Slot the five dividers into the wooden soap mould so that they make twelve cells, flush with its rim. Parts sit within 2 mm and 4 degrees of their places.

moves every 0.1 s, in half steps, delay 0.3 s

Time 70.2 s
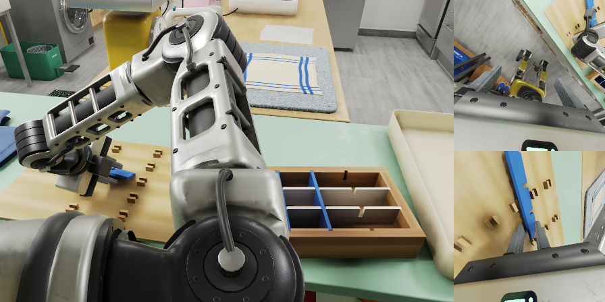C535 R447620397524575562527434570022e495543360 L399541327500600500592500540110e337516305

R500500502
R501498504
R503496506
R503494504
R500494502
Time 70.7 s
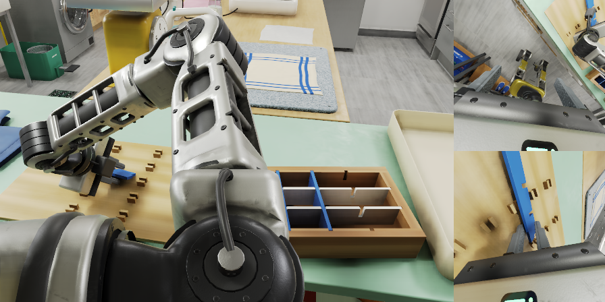C535 R447621398524575561527434570022e496543360 L399541327500600500592500540110e337516305

R500492502
R501492504498500502500
R501494506489500506500
R503496508479500508500
R503498508471500509500
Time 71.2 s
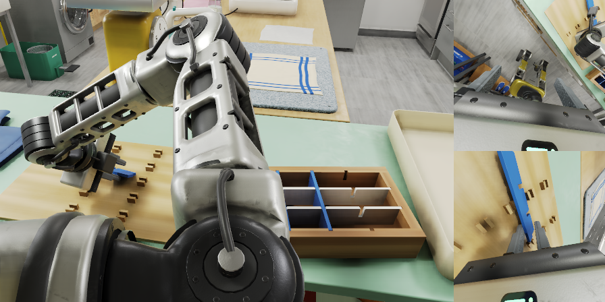C535 R447619399524576561528435570022e497542360 L399541327500600500592500540110e337516305

R503502508468500512500
R503504508468500514500
R503506508468500514500
R501506508470500512500
R503506506470500512500
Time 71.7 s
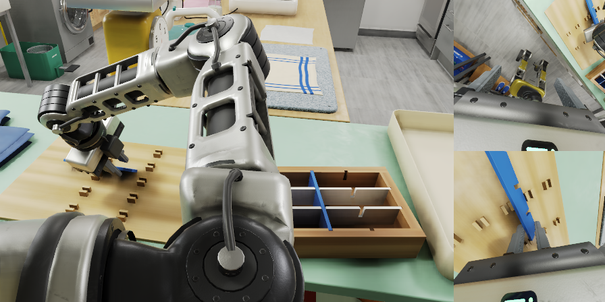C535 R448619401515591539533458584022e504544360 L399541327500600500592500540110e337516305

R503506506468500512500
R503506506470500512500
R501508506474500511500
R503510504477500508500
R503512504487500504500
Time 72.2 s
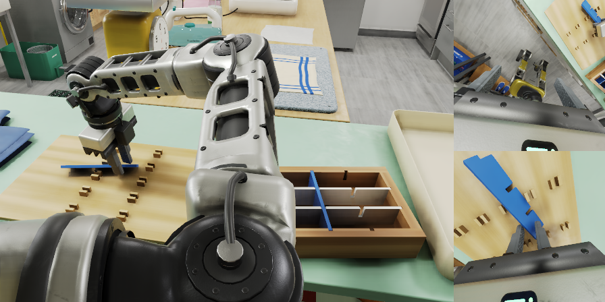C535 R449620403504599511536488593023e507550361 L399541327500600500592500540110e337516304

R502514502496502501497
R502514502500502500500
hold
hold
hold
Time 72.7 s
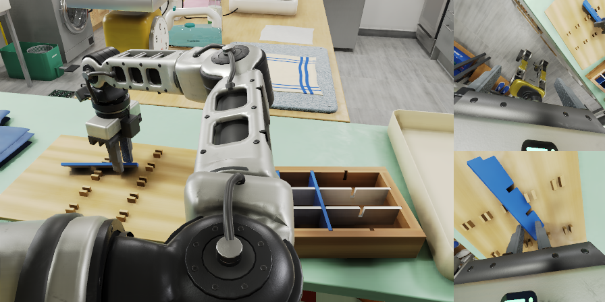C535 R449620403500600501536500593024e506552361 L399541327500600500592500540110e337516304

R502506502502500500500
R500500500508496499500
R500500500516492497500
R500500500522490498500e516478497
R500502500526488497500
R500500500522488496500
hold
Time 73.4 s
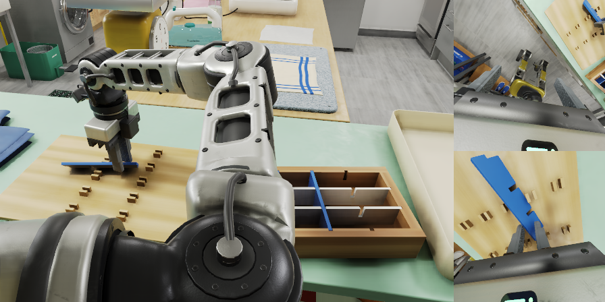C535 R449620403501600509531491595022e508549361 L399541327500600500592500540110e337516305

hold
R500500500508496499500
R500502500516492497500
R500502500522488496500
R500502500524486496500
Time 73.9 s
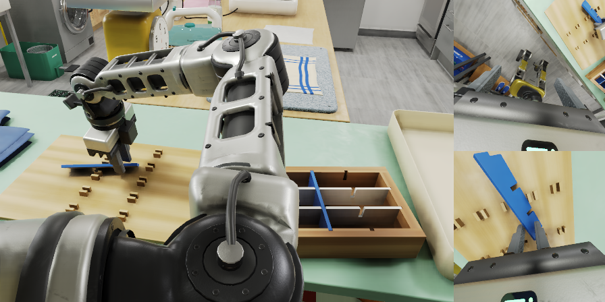C535 R449620403502598522524479595021e510547360 L399541327500600500592500540110e337516305

R500500500526486497500
R500500498526486497500
R500500498526486495500
R498502500526486495500
R498502498524486496500
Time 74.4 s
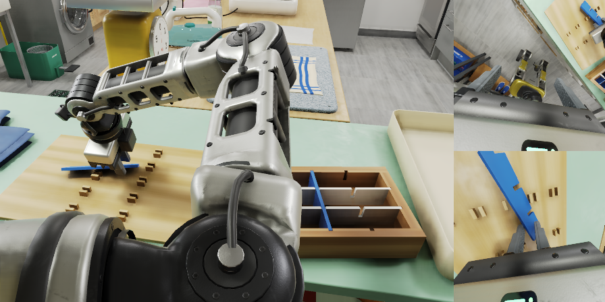C535 R449620403501591542512458590021e512544360 L399541327500600500592500540110e337516305

R499502496524486496500
R501502492520488496500
R498502490514492498500
R499502492508496499500
hold
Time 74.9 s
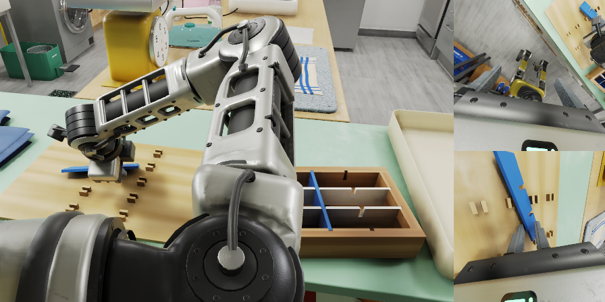C535 R448620402498578562499438578021e513543359 L399541327500600500592500540110e337516305

hold
hold
R501500508500494500500
R503500516500490500500
R503502518
